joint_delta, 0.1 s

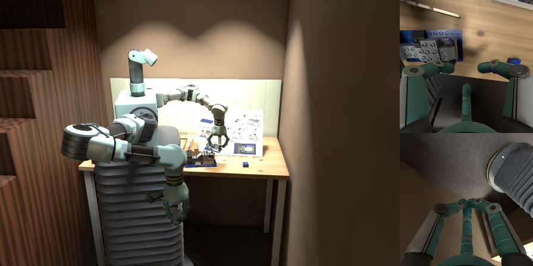R joints 68 124 -82 134 -115 87 84, 149 -518 170, 1 -1 -100, 14 99 0, 0, tips 0 -6 146, 7 6 146, -6 6 147. L joints 86 47 -98 113 -126 97 60, 448 226 106, -1 0 -100, 91 41 -1, 47, tips 0 31 135, 27 -17 134, -28 -15 134. Torso joints 409. Base. Camera 107 -1402 810, 13 93 -34, 99 -14 -1

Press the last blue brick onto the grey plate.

R501503499501501499499500t500503498i495498498m504497498 L491403504326526480412505t500503500i503498500m497499500 B500500500
